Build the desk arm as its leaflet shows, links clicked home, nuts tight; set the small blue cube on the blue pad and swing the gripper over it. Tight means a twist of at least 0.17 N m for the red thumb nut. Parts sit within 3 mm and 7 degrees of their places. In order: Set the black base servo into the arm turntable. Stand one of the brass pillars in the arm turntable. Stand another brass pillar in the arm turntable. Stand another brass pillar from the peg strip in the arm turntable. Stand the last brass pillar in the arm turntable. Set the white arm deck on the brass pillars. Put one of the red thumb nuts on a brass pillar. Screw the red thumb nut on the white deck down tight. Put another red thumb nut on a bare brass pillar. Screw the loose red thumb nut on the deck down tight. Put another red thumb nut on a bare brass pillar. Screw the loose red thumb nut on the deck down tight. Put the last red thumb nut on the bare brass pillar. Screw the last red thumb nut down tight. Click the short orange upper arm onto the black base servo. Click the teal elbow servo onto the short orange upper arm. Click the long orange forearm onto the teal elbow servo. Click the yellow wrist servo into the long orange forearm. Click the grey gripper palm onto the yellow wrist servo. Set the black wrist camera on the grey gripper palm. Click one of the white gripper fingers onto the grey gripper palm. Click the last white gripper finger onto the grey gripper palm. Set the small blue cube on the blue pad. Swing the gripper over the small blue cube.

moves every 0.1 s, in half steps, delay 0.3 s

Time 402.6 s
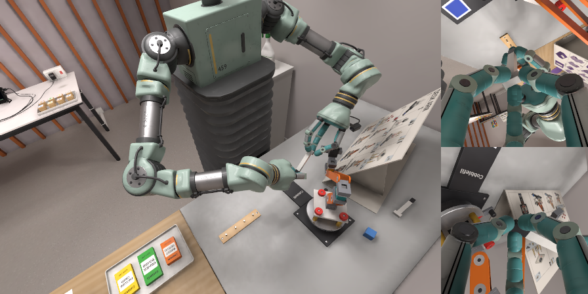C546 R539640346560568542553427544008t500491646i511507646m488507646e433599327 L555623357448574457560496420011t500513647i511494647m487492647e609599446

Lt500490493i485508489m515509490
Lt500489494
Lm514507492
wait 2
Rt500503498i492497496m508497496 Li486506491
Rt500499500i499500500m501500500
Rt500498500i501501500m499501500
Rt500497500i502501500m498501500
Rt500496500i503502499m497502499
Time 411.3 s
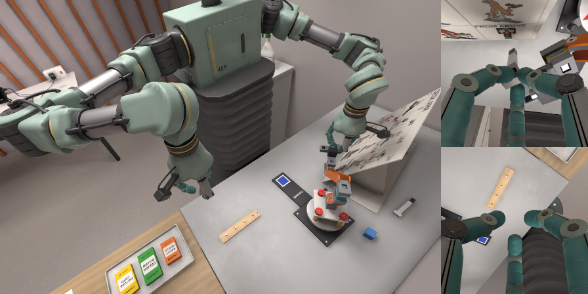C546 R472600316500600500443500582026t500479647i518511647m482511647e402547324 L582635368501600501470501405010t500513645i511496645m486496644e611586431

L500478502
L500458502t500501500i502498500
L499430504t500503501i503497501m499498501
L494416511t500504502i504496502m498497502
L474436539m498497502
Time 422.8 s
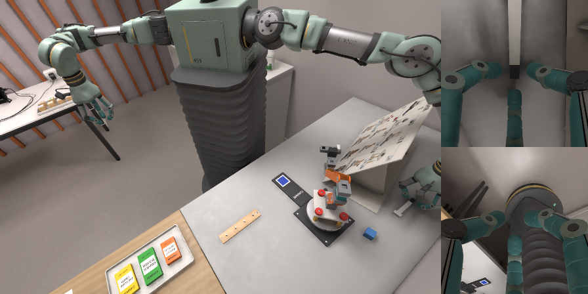C546 R370600402500600500543500590026t500479647i518511647m482511647e342547466 L641674336500600499412500548031t500523646i521488646m480489647e608567377

Lt500496500i496502500m504502500
Lt500496500i496502500m504502500
Lt500496500i496502500m504502500
Lt500496500i496502500m504502500
Lt500496500i496502500m504502500
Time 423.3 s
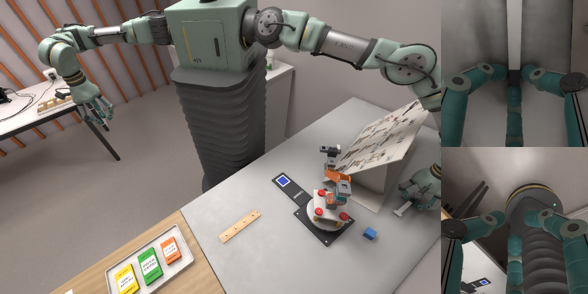C546 R369600402500600500543500590026t500479647i518511647m482511647e342547466 L641675336500600500412500548017t500516646i515491646m486492646e607570376

L498502502t500498499i497502499m502501499
Lt500494497i492505495m508505495
Lt500490494i486508491m513508491
Lt500489494i486508491m514508491
Lm513507493
hold
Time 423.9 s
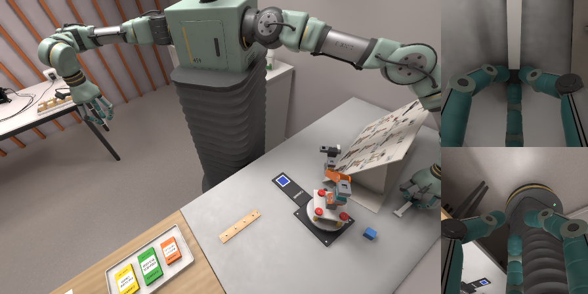C546 R370600402500600500543500590026t500479647i518511647m482511647e342547466 L641675336500600500412500548011t500513646i512493646m489494646e607569376

Li488508493
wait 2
L500478500
L500452498
L499414492t500492496i490507494m510505494
L492384489t500494497i492506495m508504495
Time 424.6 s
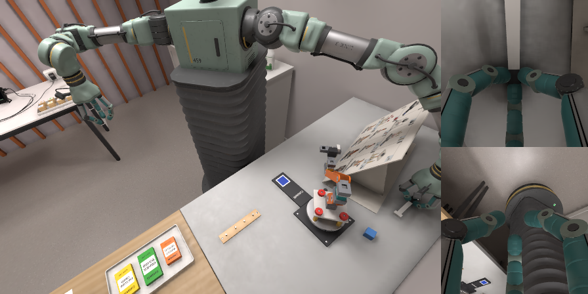C546 R370600402500600500543500590026t500479647i518511647m482511647e342547466 L641675336500600500412500548009t500513645i511493646m490494645e607569376

L487362484
L482350479t500493497
L476346476t500492496i489507494m510505495
L472344476t500490496i488508493m511506494
L462346478t500490495i487508492m512507493
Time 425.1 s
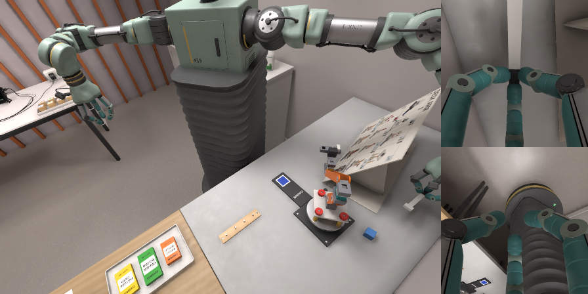C546 R370600402500600500543500590026t500479647i518511647m482511647e342547467 L639652332500600499412500548010t500513646i512493646m490494645e613551384

L454348480
L438354484
L427360490
L405380502
L387400515
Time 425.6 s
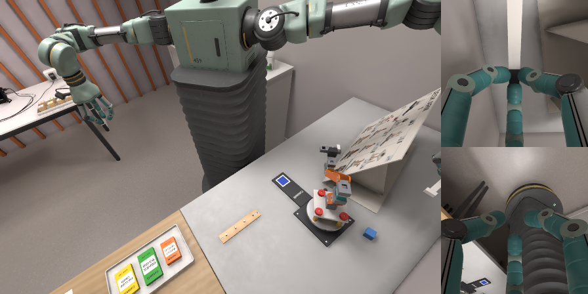C546 R370600402500600500543500590026t500479647i518511647m482511647e342547466 L631619327500600499412501548009t500513646i512493646m490494645e616538393

L368436533e497454527
L361464544e496462523
L364488550e496472515
L379498549e495478507
L404502541
